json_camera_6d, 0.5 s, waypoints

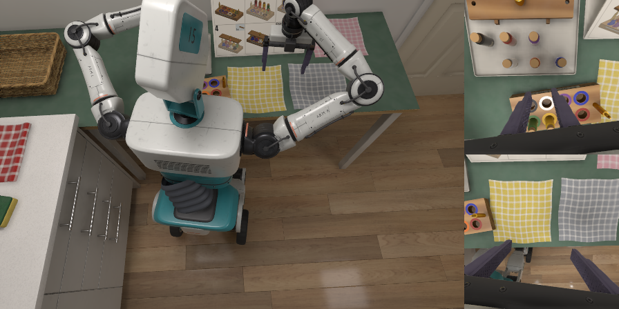R 185 -313 992, 2 40 92, 99 10 -6, 128. L -201 -378 1139, 3 41 91, 98 -17 5, 42. Base. Camera 1002, -2 -40 -92
{"right": {"position": [0.185, -0.313, 0.992], "rotation": [0.116, -0.910, 0.397, 0.993, 0.100, -0.061], "gripper": 0.128}, "left": {"position": [-0.201, -0.378, 1.139], "rotation": [-0.178, -0.895, 0.409, 0.984, -0.173, 0.050], "gripper": 0.042}, "base": [0.000, 0.000, 0.000]}

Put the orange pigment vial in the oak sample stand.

{"right": {"position": [0.185, -0.313, 0.992], "rotation": [0.117, -0.910, 0.398, 0.993, 0.100, -0.061], "gripper": 0.128}, "left": {"position": [-0.217, -0.420, 1.208], "rotation": [-0.178, -0.899, 0.400, 0.984, -0.173, 0.051], "gripper": 0.042}, "base": [0.000, 0.000, 0.000]}
